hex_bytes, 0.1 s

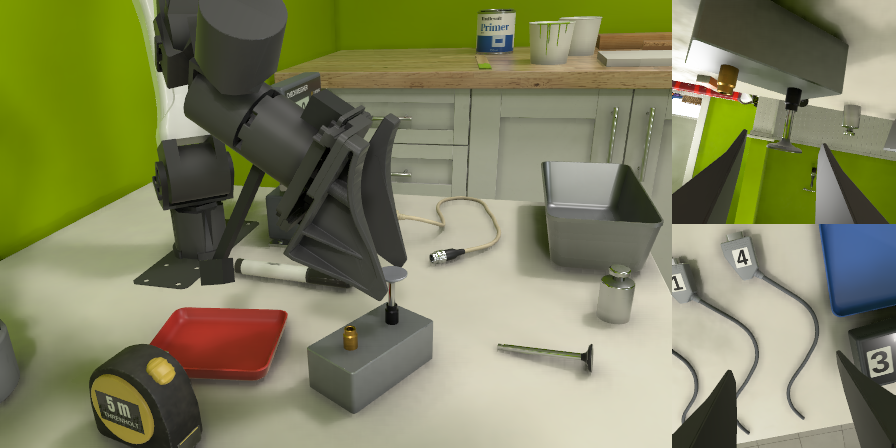R -23 164 -20, -7 100 5, 31 -3 95, 75. L 28 201 404, 79 53 -30, 35 0 93, 54. Camera 282, -2 37 93, 100 4 0

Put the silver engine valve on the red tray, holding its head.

8008008008008008000008037FE809800800800491
